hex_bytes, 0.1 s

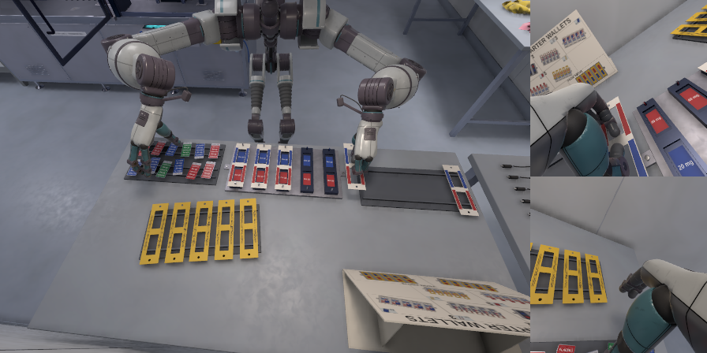R -352 601 501, 0 100 0, -51 0 -86, 119, tips 21 -14 152, 30 130 154, 6 130 155. L 293 691 511, 1 100 -4, 9 3 100, 3, tips 24 -40 133, 27 -72 135, 9 -54 87. Base. Camera 761, -2 82 57, 100 3 0

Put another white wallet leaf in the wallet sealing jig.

80080080080080080000080080080080080080080080080093F82980D7E47F8800FD4800800800800800800800800800800800800
